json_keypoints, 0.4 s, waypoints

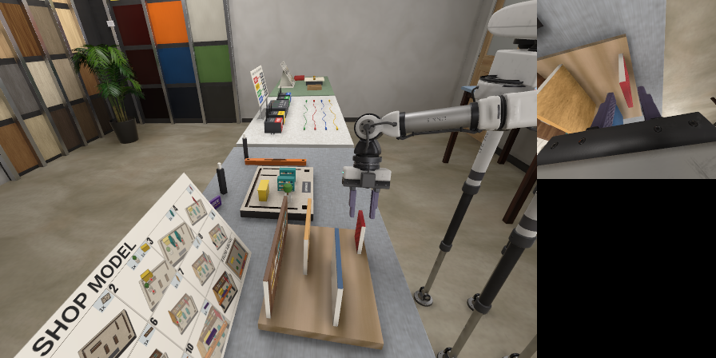R 670 330 127, 2 34 -94, -100 4 0, 40. Base. Camera 811 899 549, 16 -86 -49, -99 -16 -5
{"arm": {"points": [667.5, 290.0, 240.3, 699.3, 329.4, 127.4, 639.8, 331.6, 127.2]}, "base": [0.0, 0.0, 0.000]}

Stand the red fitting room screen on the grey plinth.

{"arm": {"points": [668.7, 302.6, 208.2, 684.5, 342.6, 95.3, 656.9, 343.6, 95.2]}, "base": [0.0, 0.2, 0.000]}
